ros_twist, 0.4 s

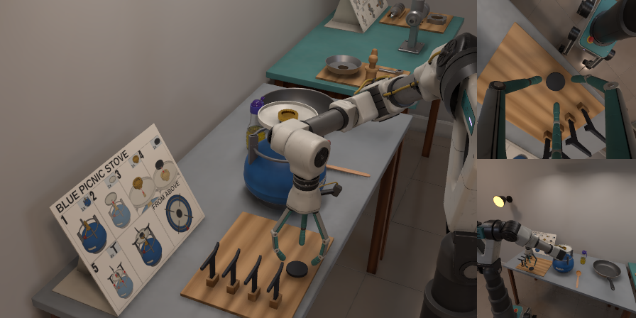R 332 -176 76, 1 0 -100, 6 100 0, 72, tips 0 -42 199, 37 21 200, -36 21 200. Base. Camera 309 1016 1089, 12 -84 -53, -99 -15 1

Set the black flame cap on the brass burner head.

twist: {linear: {x: 0.003, y: -0.005, z: -0.090}, angular: {x: 0.00, y: 0.00, z: 0.02}}
gripper: {position: 0.072}
thumb: {thumb_x: 0.000, thumb_y: 0.000, thumb_z: 0.000}
index: {index_x: 0.000, index_y: 0.000, index_z: 0.000}
middle: {middle_x: 0.000, middle_y: 0.000, middle_z: 0.000}
cmd_vel: {linear: {x: 0.000, y: 0.000}, angular: {z: 0.000}}
